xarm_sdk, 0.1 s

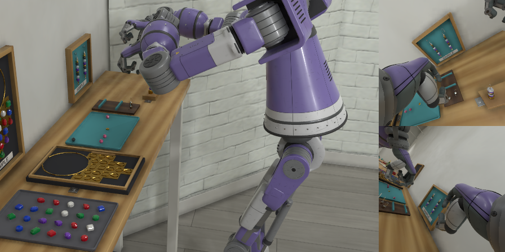R 614 -134 155, 26 62 -74, 30 68 67, 8, tips 17 31 106, 18 64 108, 6 43 74, -10 40 66. L 491 45 120, 1 0 -100, -94 -33 -1, 8, tips 18 -30 106, 18 -63 107, 6 -43 74, -10 -41 66. Base. Camera -265 1495 729, 32 -84 -44, -93 -37 4
right.set_servo_cartesian([613.9, -134.2, 155.2, 138.1, -0.3, 156.7])
right.set_gripper_position(69)
right.move_thumb(17.4, 30.8, 106.2)
right.move_index(17.8, 63.9, 108.0)
right.move_middle(6.2, 43.2, 74.3)
right.move_ring(-10.0, 40.3, 66.0)
left.set_servo_cartesian([491.4, 44.9, 120.0, -179.6, -0.4, -70.6])
left.set_gripper_position(70)
left.move_thumb(17.5, -30.4, 106.0)
left.move_index(17.7, -63.3, 107.5)
left.move_middle(6.2, -43.4, 73.7)
left.move_ring(-9.7, -40.5, 65.7)
base.move(0.0, 0.0, 0.0)

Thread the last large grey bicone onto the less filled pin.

right.set_servo_cartesian([613.7, -134.2, 155.2, 138.1, -0.3, 156.7])
right.set_gripper_position(71)
right.move_thumb(17.4, 30.0, 105.9)
right.move_index(17.7, 63.8, 108.0)
right.move_middle(6.1, 43.3, 74.5)
right.move_ring(-9.9, 40.1, 66.6)
left.set_servo_cartesian([498.6, 101.1, 108.2, -179.8, -0.2, -63.7])
left.set_gripper_position(71)
left.move_thumb(17.4, -30.9, 106.9)
left.move_index(17.3, -63.0, 107.3)
left.move_middle(6.2, -43.6, 74.0)
left.move_ring(-9.7, -40.6, 65.4)
